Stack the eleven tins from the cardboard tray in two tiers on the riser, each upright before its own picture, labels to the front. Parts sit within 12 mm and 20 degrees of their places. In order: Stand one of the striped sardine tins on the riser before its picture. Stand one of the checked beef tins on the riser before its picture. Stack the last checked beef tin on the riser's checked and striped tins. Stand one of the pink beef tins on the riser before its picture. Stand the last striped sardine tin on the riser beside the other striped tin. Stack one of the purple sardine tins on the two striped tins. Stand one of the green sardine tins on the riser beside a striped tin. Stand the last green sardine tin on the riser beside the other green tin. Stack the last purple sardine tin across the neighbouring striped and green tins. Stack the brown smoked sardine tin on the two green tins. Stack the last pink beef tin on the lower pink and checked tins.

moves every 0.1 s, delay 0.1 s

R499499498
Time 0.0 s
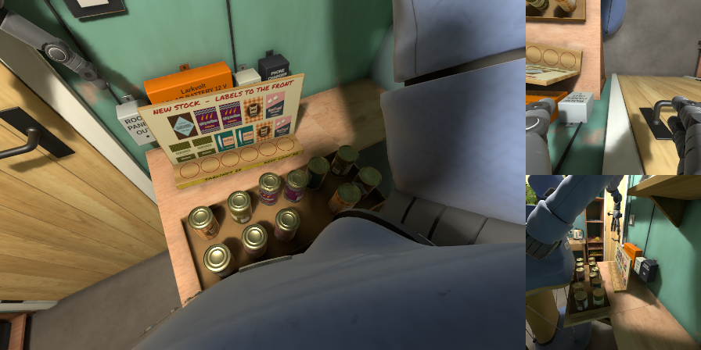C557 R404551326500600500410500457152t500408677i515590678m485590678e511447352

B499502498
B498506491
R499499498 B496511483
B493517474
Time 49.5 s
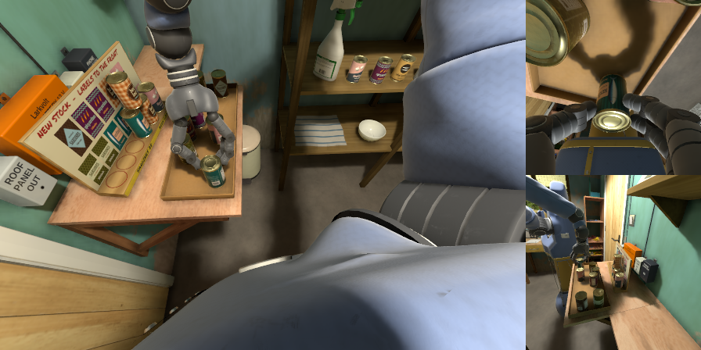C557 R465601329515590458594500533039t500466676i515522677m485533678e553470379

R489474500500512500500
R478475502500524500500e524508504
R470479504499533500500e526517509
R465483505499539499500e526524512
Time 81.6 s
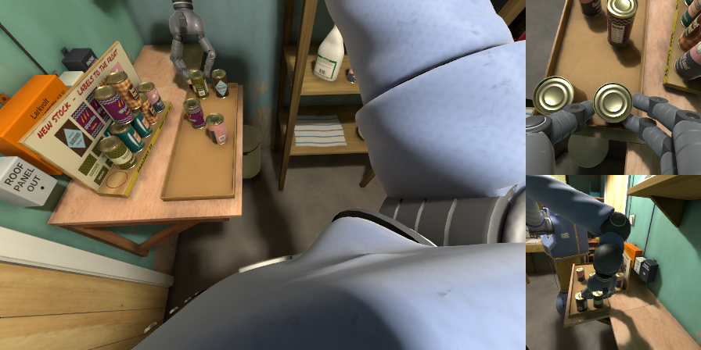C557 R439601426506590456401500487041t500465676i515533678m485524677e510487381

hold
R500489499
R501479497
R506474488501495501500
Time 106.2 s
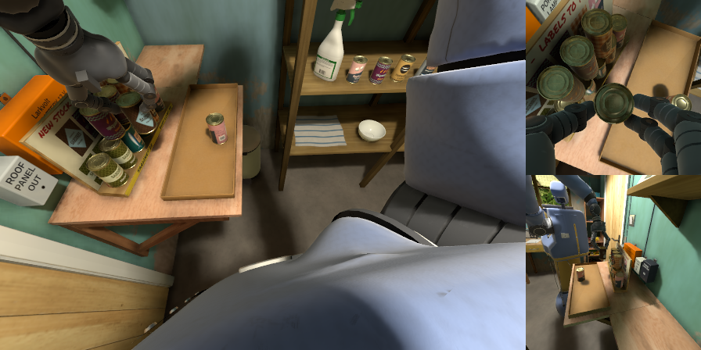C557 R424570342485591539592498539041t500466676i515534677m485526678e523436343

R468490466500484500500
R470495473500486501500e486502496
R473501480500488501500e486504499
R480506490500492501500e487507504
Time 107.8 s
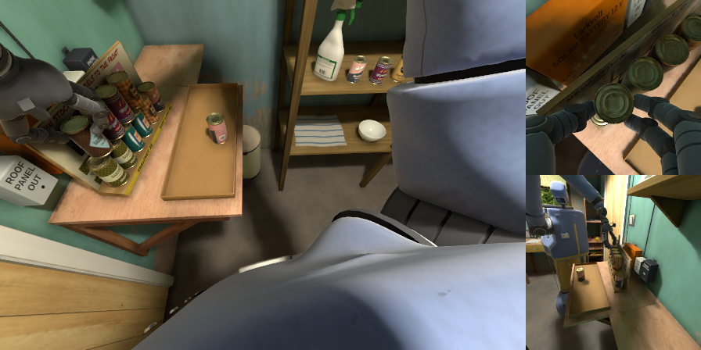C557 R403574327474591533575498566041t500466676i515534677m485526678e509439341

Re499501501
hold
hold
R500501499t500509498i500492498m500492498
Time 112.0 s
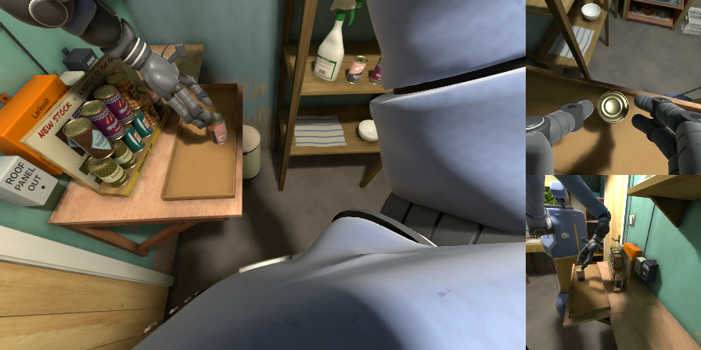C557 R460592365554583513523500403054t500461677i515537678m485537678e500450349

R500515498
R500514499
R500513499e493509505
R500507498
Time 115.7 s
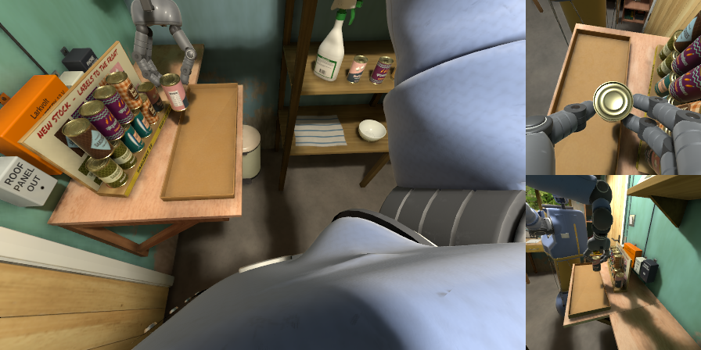C557 R435576380501586448400497494041t500466676i515533678m485524678e537476381

R475484515500539501500e543542521
R473484515500539501500e537538516
R472484515499540501500e531535513
R471486515499539501500e523537513
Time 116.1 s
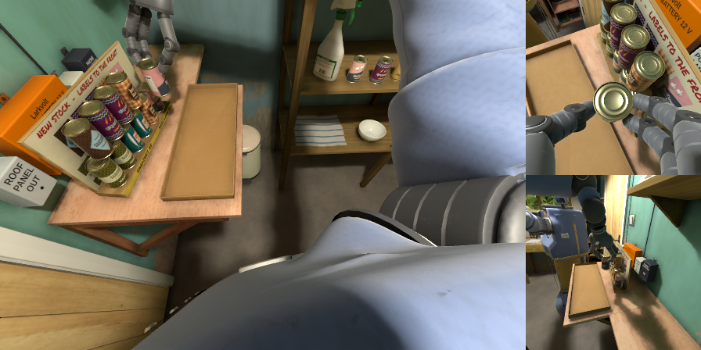C557 R424570387472586456414498551041t500466676i515533678m485524678e554493390

R470491513500538502500
R472498508500531502500
R480506502500520501500
R487509497501509501500
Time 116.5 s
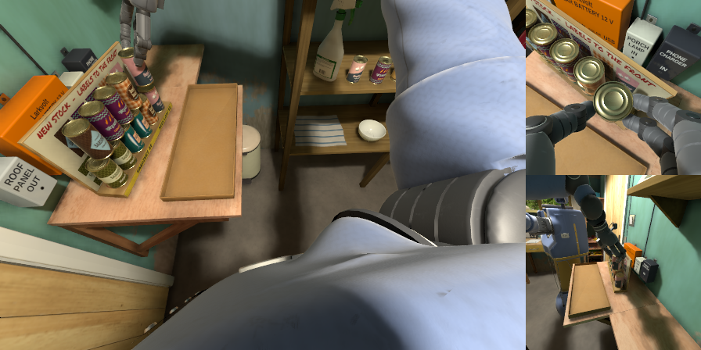C557 R412568394454585474450499587041t500466676i515533678m485524678e560505395

R494504496
hold
R500498498500500501500
hold
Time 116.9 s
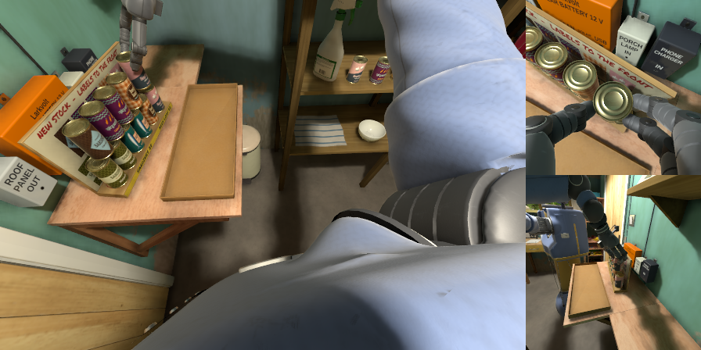C557 R410570393452585477454498589041t500466676i515533678m485524678e560508396

R498501497
R495504494
R494507493
R495507494
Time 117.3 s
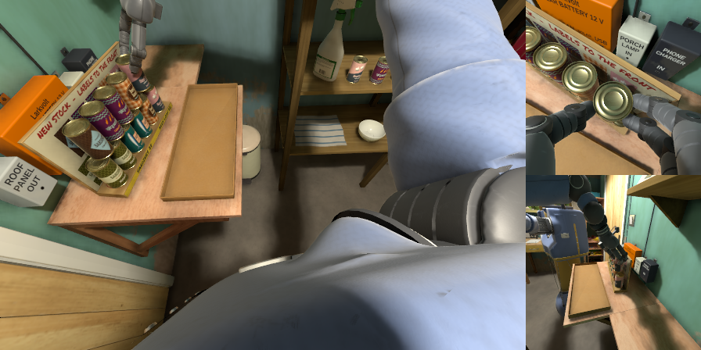C557 R408572392452584477454498589041t500466676i515533678m485524678e559509396

R498506496
R499505498
R499504499
hold
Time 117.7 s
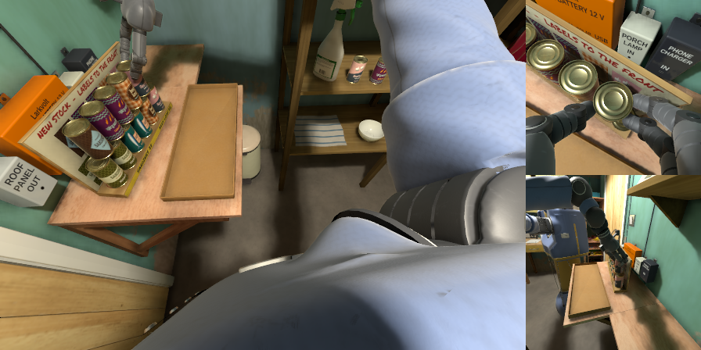C557 R408575391451584477454498589041t500466676i515533678m485524678e559512397

R500501498
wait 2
Rt500511497i500491498m500493498
Rt500501500i500499500m500499500
Rt500499500i500501500m500501500
Rt500497500i500502500m500503500
Rt500497500i500503500m500504500
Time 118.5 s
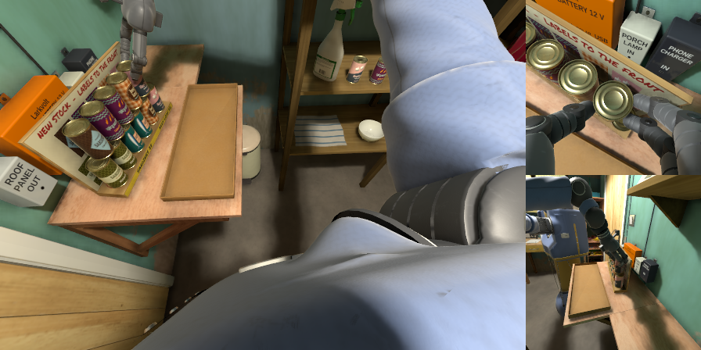C557 R408576391451584477454498589044t500464676i515535678m485525678e559512397

Rt500497500i500504500m500504500
Ri500502500m500507500
Rt500500501m500509500
hold
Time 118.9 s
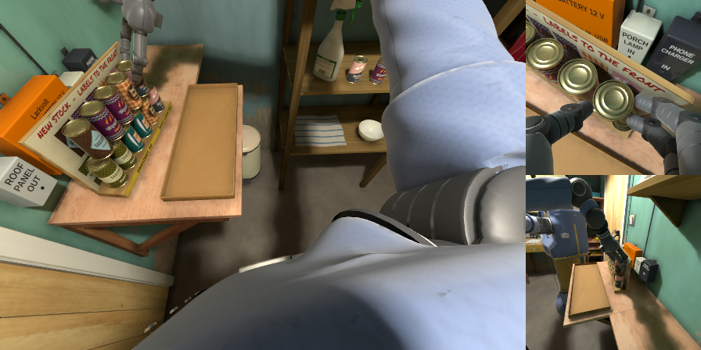C557 R408576391451584477454498589051t500461676i515538678m485531678e559512397

hold
R501492499e501494498
R502483500
R504477501
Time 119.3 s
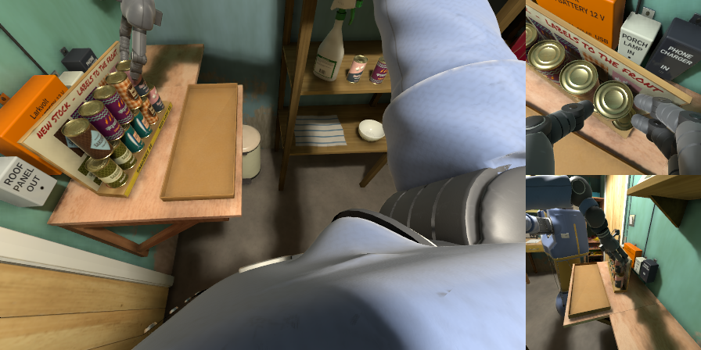C557 R408575391451584477454498589053t500461677i515538678m485537678e559511396

R506474501
R512471500
R519470499
R526471498e524486493
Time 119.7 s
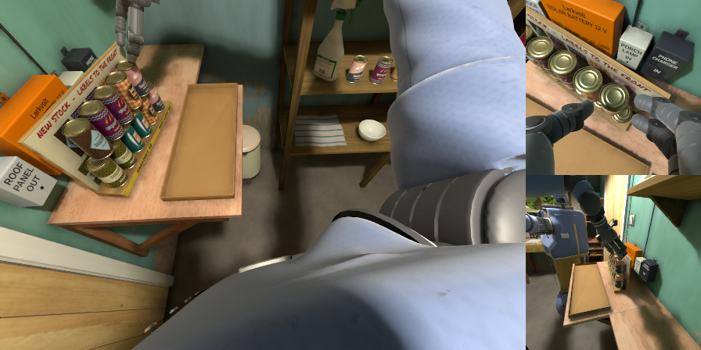C557 R413562392451584477454498589053t500462677i515538678m485537678e562505395

R530473497
R530473496
R527476497
R520481497
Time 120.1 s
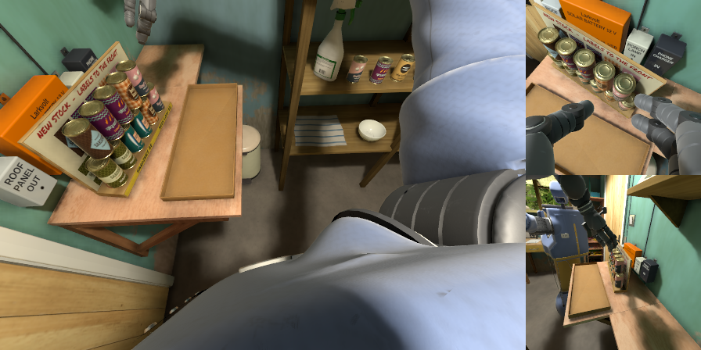C557 R426550392451584477455498589053t500462677i515538678m485537678e573500391

R514487497
R506493498
hold
hold
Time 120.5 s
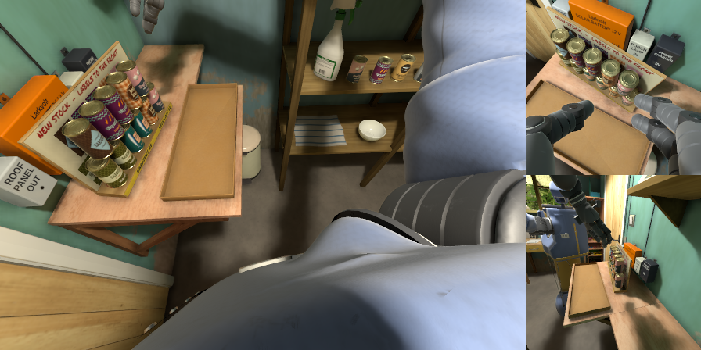C557 R431546391451584477454498589053t500462677i515538678m485537678e579498390

hold
hold
hold
hold
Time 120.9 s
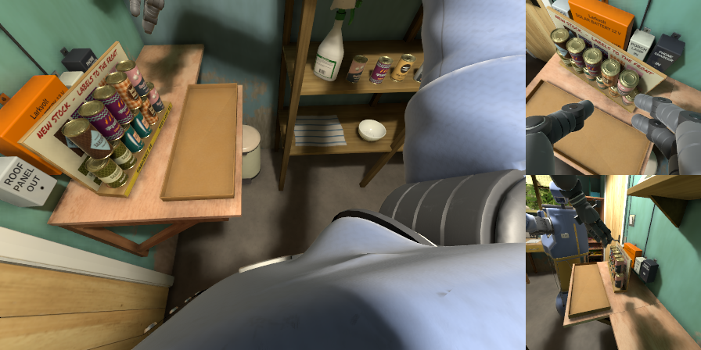C557 R431546391451584477454498589053t500462677i515538678m485537678e579498390

hold
hold
hold
hold
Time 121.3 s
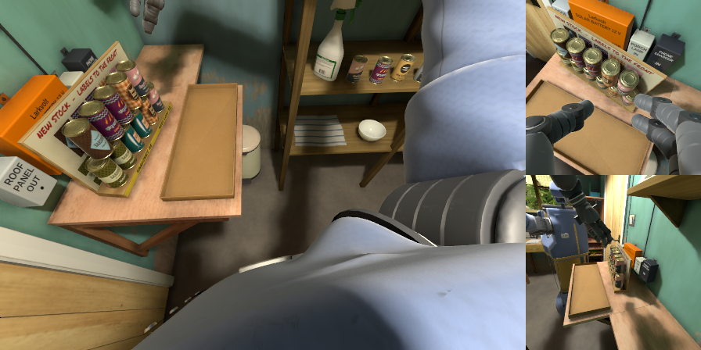C557 R431546391451584477454498589053t500462677i515538678m485537678e579498390

done
